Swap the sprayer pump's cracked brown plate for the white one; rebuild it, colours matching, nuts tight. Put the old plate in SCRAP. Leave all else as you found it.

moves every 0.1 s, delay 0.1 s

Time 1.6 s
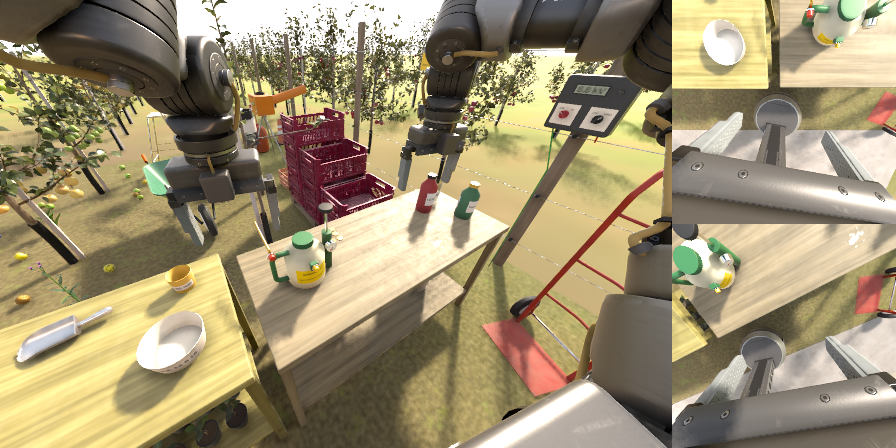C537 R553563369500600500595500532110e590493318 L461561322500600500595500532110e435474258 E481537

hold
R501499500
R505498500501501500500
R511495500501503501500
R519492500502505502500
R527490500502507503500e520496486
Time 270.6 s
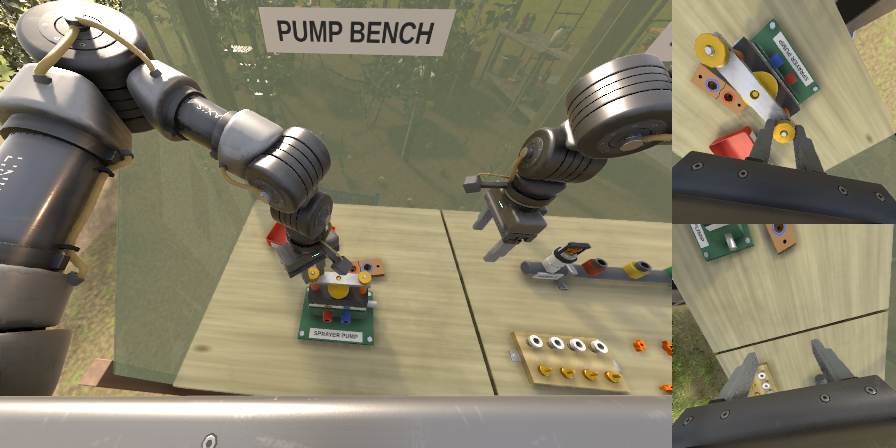C550 R582602321500600500512499599074e633515292 L488618310500600500408500460027e436522326 E500550

L500500501500554500500
L500500501500555500500
L500500501500554500500e502495498
L500500501500554500500
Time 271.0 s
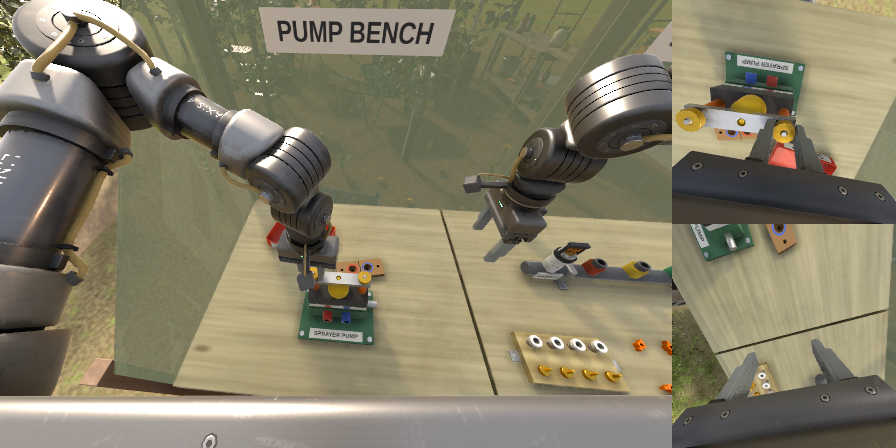C550 R582602321500600501512499599074e633515292 L488618310500600500407500536027e436521326 E500550

L500500501500554500500
L500500501500553500500
L500500501500554500500e502496499
L501500500500554500500
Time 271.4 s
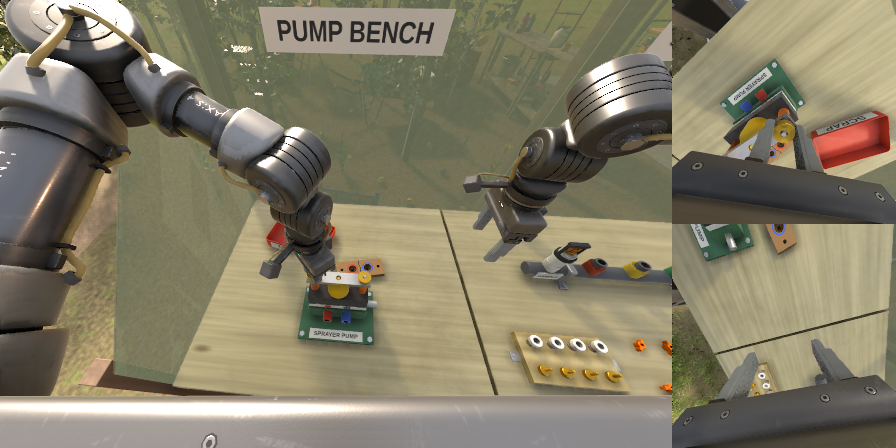C550 R582602321500600501512499599074e633515292 L488618310500600500458500591027e437520325 E500550

L501500500500553500500
L501500500500554500500
L501500500500554500500e502496498
L501500500500553500500
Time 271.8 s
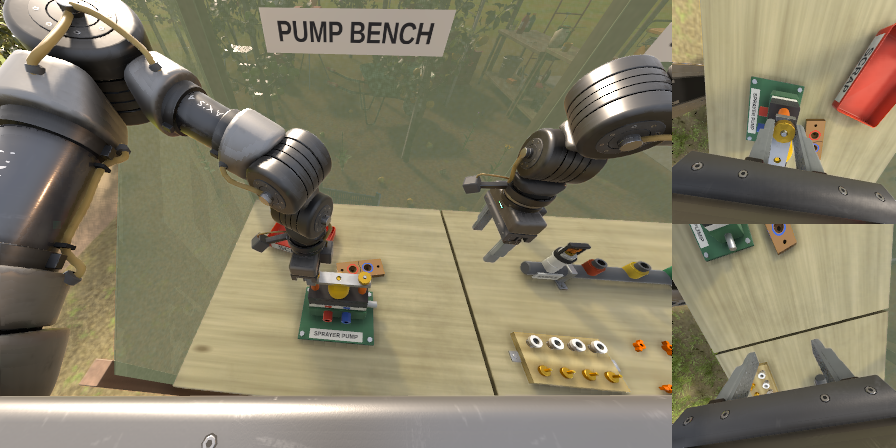C550 R582602321500600500512500599074e633515292 L488618310500600500531500595027e437519325 E500550

L501500500500545500500
L501500500500536500500
L501500500500531500500
L500500500500531500500
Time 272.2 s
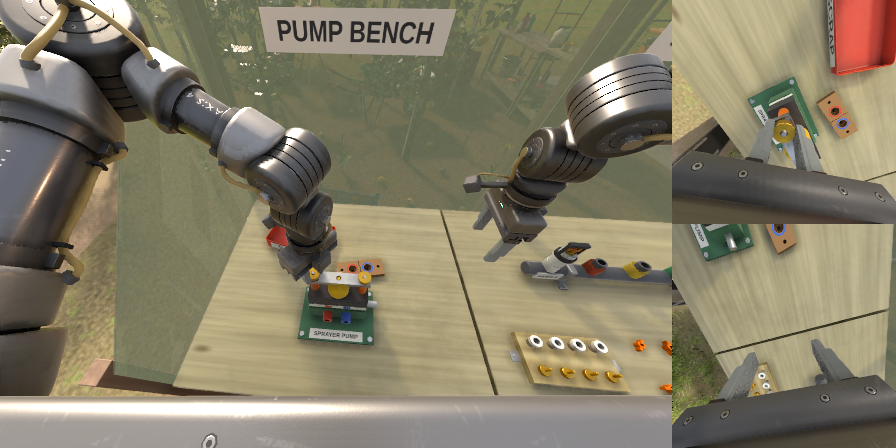C550 R582602321500600500512500599074e633515292 L488618310500600500576500565027e437518325 E500550

L500500500500531500500
L500500500500529500500e501496499
L500500500500520500500
hold
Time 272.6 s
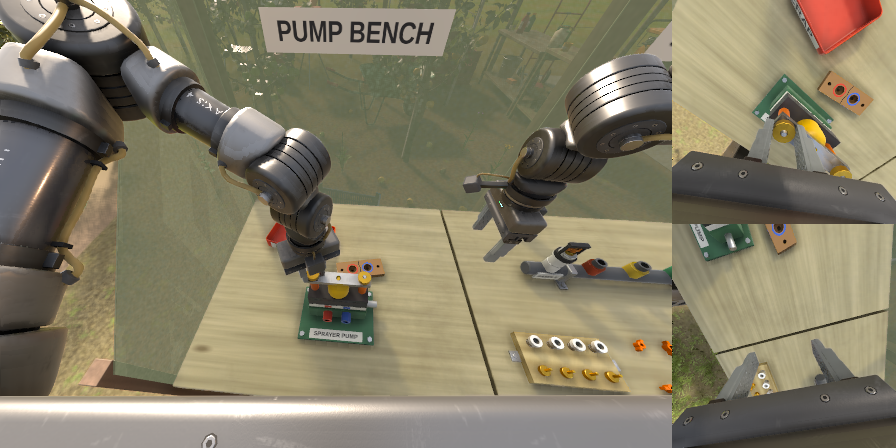C550 R582602321500600501512499599074e633515292 L488618310500600500594500535029e438518324 E500550

hold
hold
L500500500500501500517
hold
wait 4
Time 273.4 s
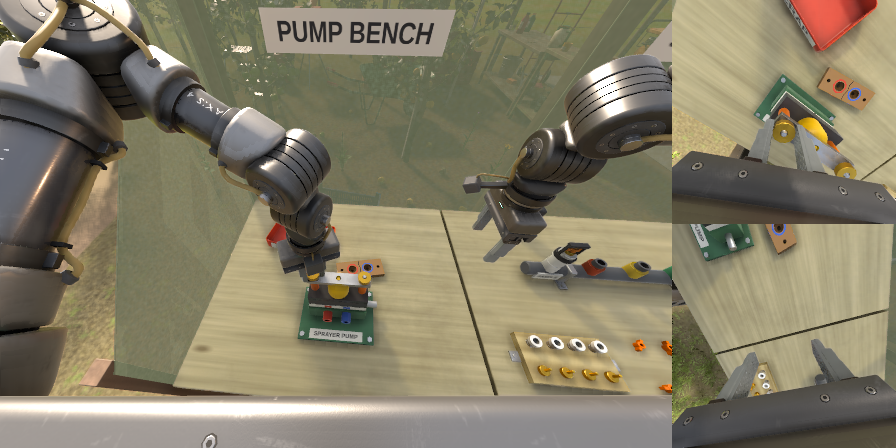C550 R582602321500600500512500599074e633515292 L488618310500600500594500533029e437518324 E500550

hold
hold
L500495500
L500487499
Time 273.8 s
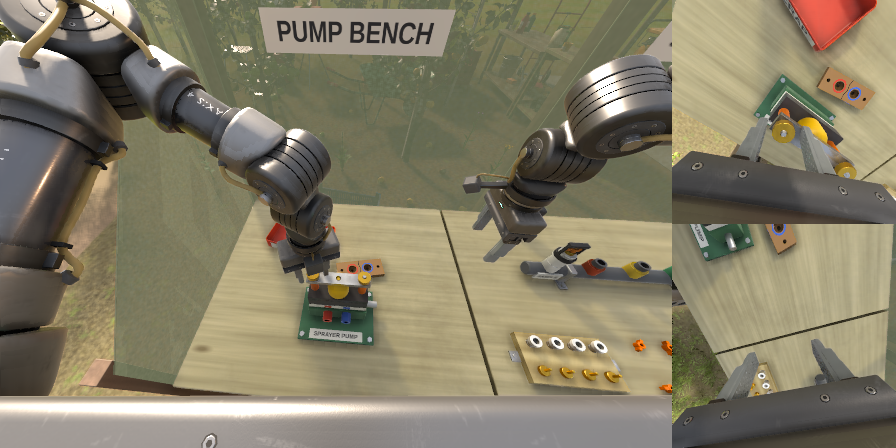C550 R582602321500600500512500599074e633515292 L488618310500600500595500533046e437517324 E500550

L501480504500496500528
L502479512500489500500
L505483522500484500500
L507490529500482500500
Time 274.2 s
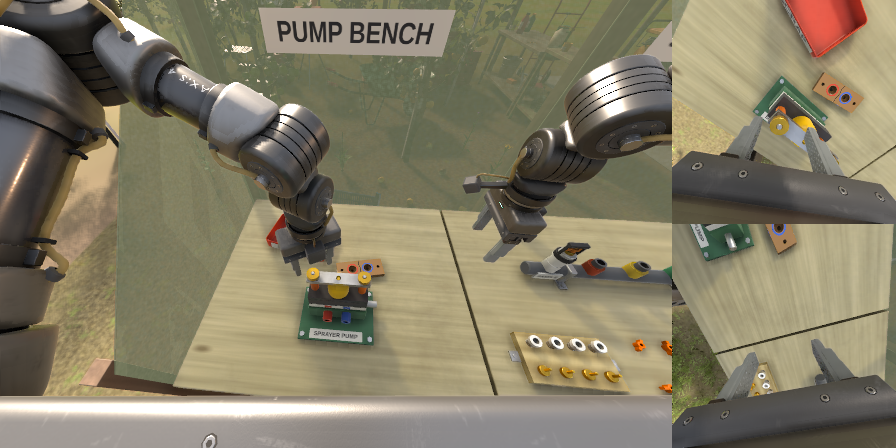C550 R582602321500600501512499599074e633515293 L489610315500600500590500544074e435512322 E500550

L511498534500481500500
L514506534500481500500
L517513530500481500500
L519518525500481500500
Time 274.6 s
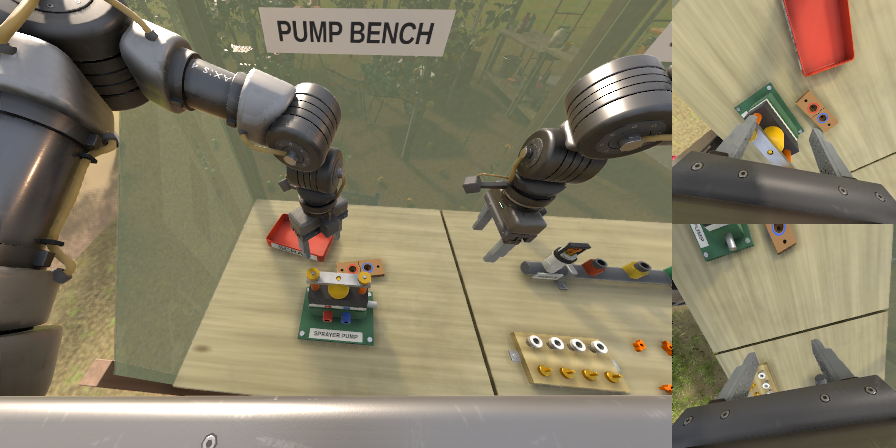C550 R582602321500600500512499599074e633515292 L495611328500600500574500567074e439516324 E500550

L519523521501481500500
L519527516501482500500
L520529512501481499500
L520531509501481499500
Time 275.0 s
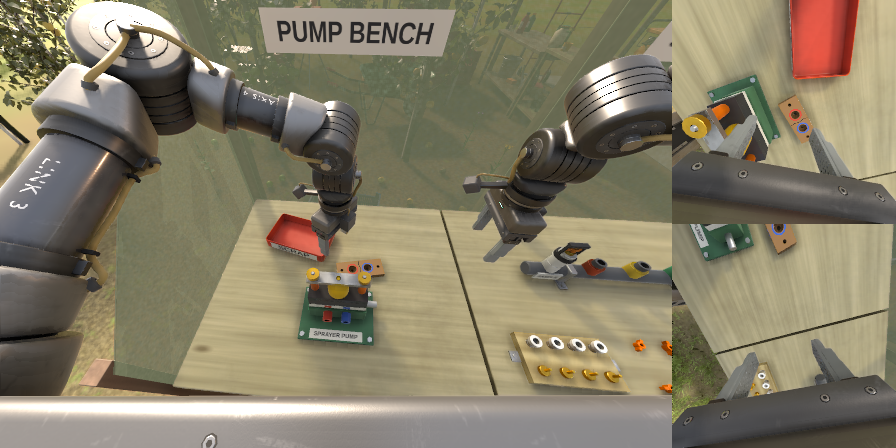C550 R582602321500600501512499599074e633515292 L502620335499600500557501582074e446523326 E500550

L519531507501481500500
L519531504500482500500
L519532503500481500500
L518532501500481500500
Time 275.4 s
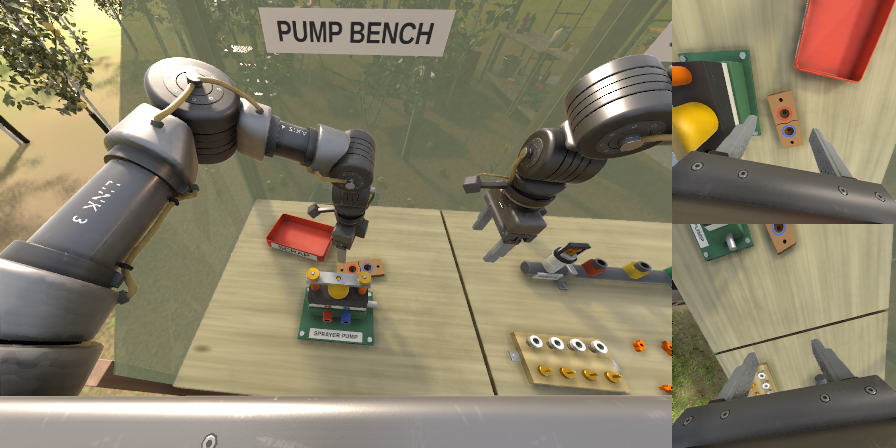C550 R582602321500600501512499599074e633515292 L511635338499600500529501596074e457538328 E500550

L518533500501481500500
L518532500501481499500
L517529500501482499500
L513524499500482500500
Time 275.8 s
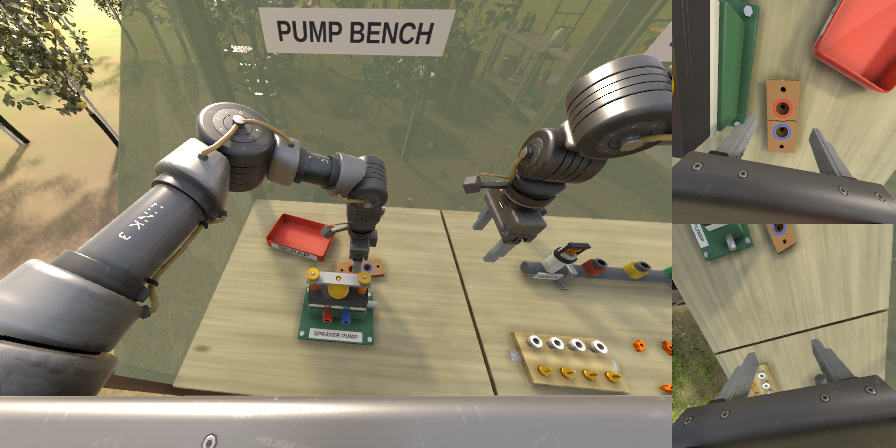C550 R582602321500600500512500599074e633515292 L518648338500600500502500600074e465551326 E500550

L509516499500485500500
L504508499
hold
hold
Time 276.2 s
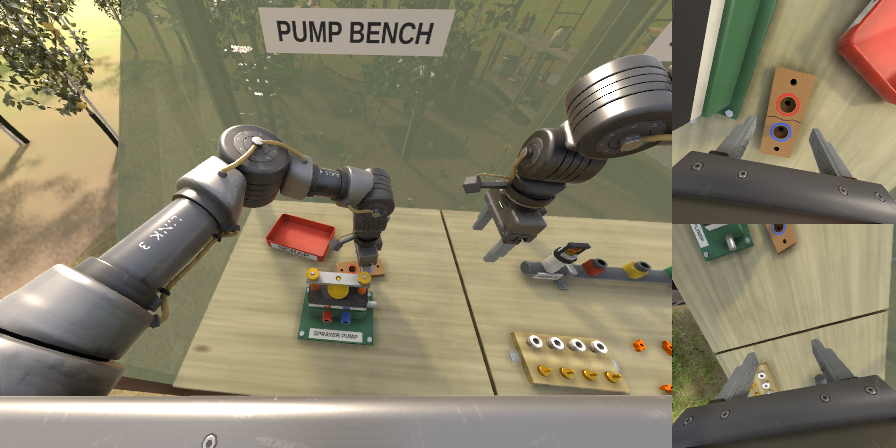C550 R582602321500600500512500599074e633515292 L521653338500600500489500599074e468555325 E500550

hold
hold
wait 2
L500506500
L500513501
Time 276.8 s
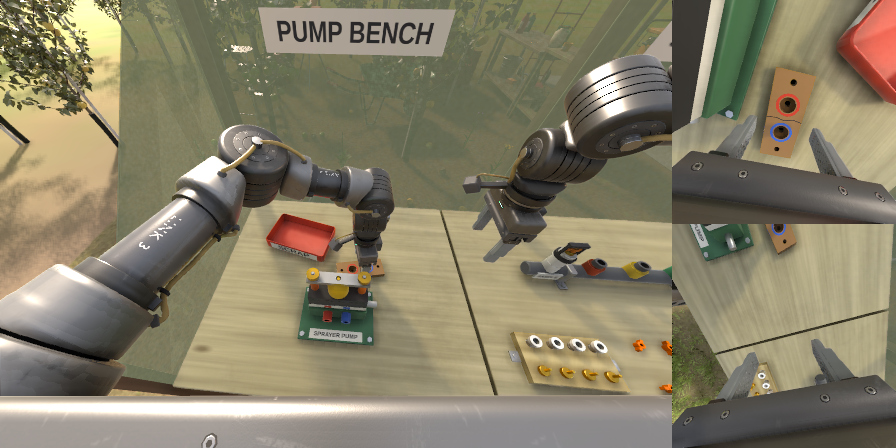C550 R582602321500600500512500599074e633515292 L521653338500600500489500599074e468556325 E500550

L500519500
L500519501
L500516500
L499511500
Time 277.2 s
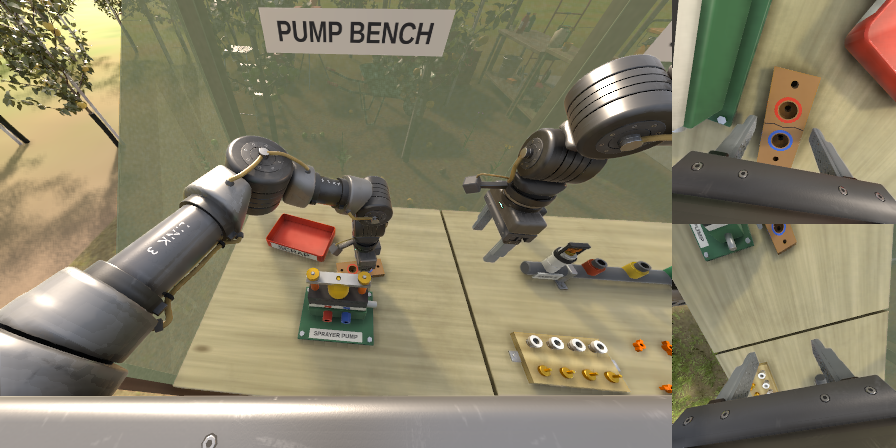C550 R582602321500600500512500599074e633515292 L520660338500600500489500599074e469561325 E500550

L500506499
hold
L500500500
L500500500500500500460
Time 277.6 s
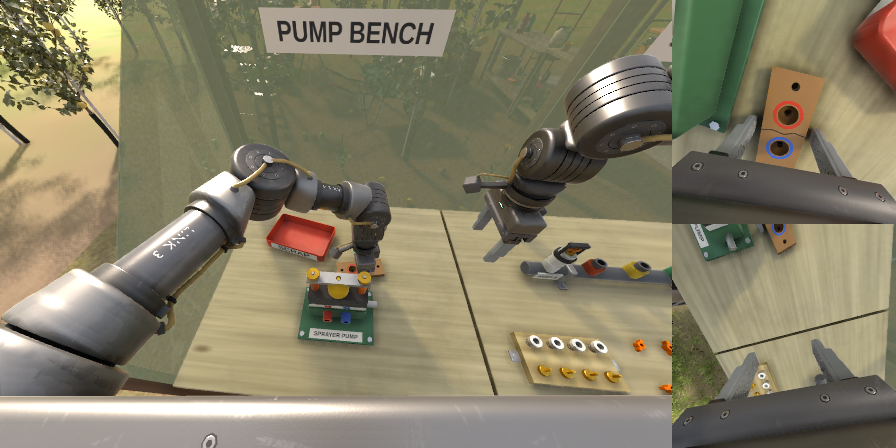C550 R582602321500600500512500599074e633515292 L520662338500600500489500599074e469562324 E500550

L500500500500500500460
L500500500500500500460
L499499500500500500460
L500499500500500500490
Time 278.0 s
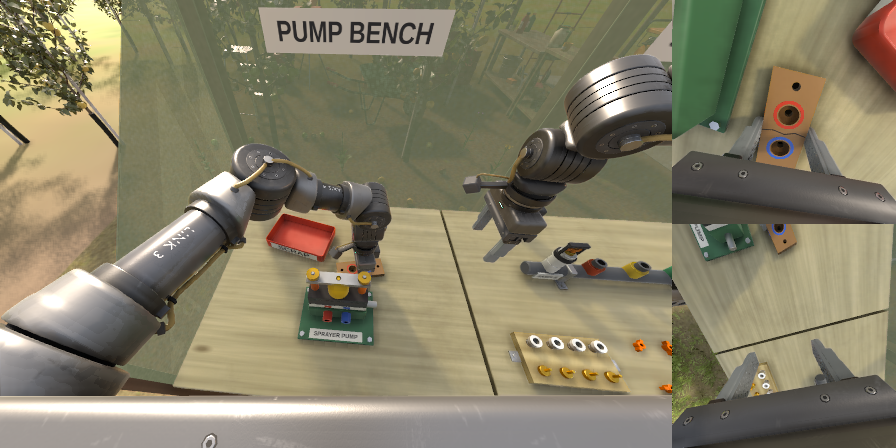C550 R582602321500600500512500599074e633515292 L520662338500600500489500599056e469562324 E500550

L500499500500499500490
L500498500500500500490
L499491500
L498482501500502500500
L491473505500504500500
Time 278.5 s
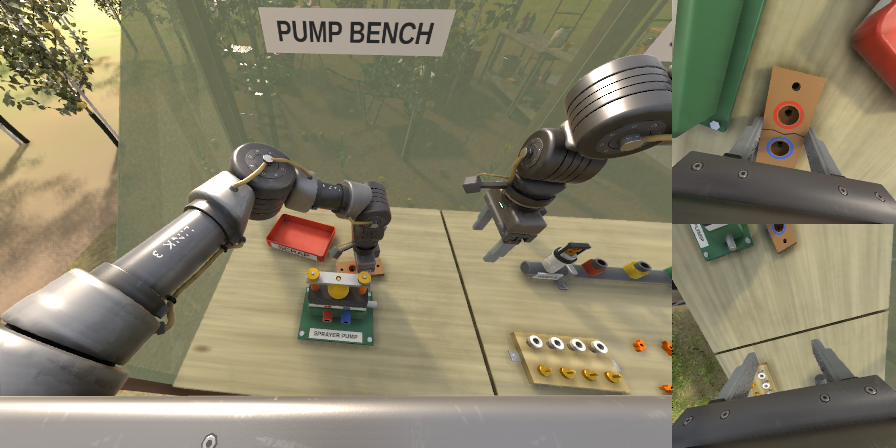C550 R582602321500600500512500599074e633515292 L520660338500600500489500599056e468560325 E500550

L483466510500507500500
L474462516500509500500
L469461520500509500500e471465507
L464466523500508500500e470468505
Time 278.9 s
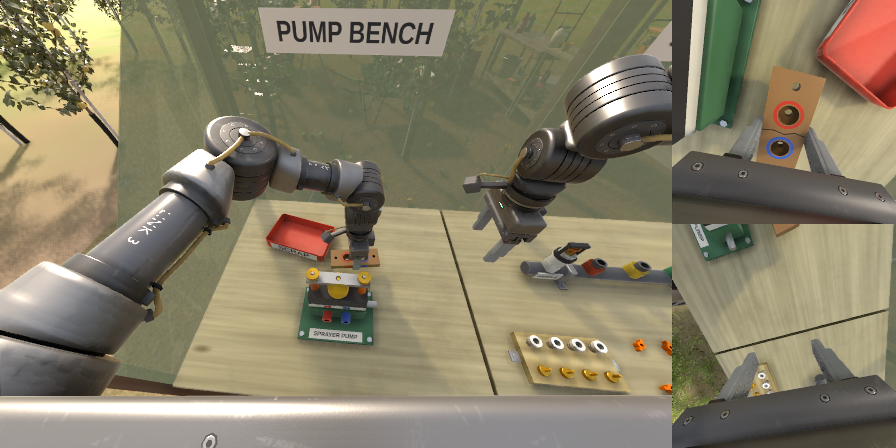C550 R582602321500600500512500599074e633515292 L513646343500600500500500600056e458547328 E500550

L461472525500508500500
L458480526500509500500
L456489528500509500500
L455503529500509500500
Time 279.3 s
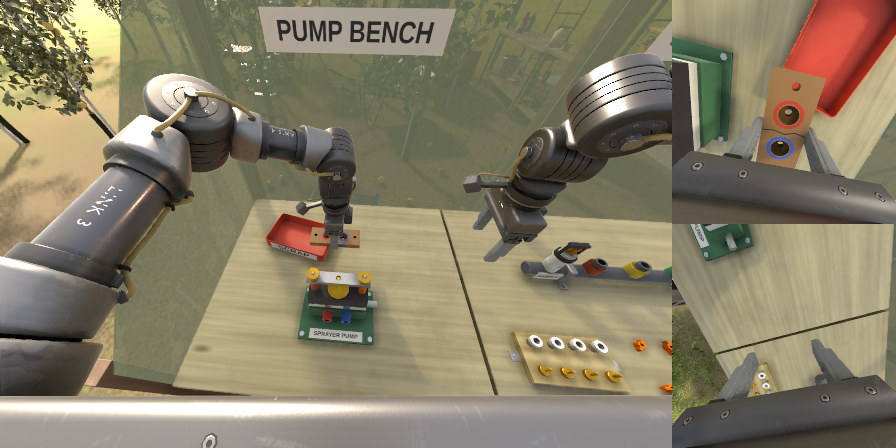C550 R582602321500600500512500599074e633515292 L496636353500600500512500599056e445538330 E500550

L457514528500508500500
L463523524500508501500
L469526520500508501500
L477523514500509500500
